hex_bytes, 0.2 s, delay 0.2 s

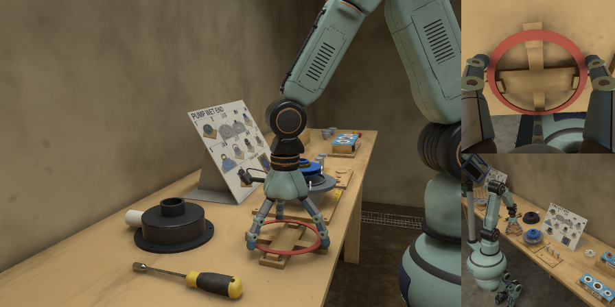R 104 345 690, 0 100 0, 86 0 51, 142, tips 0 -88 143, 74 43 145, -75 43 144. Base. Camera 372, -1 23 97, 100 4 0

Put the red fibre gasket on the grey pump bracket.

8008017AC800800800000800800800800800800800800800800800800
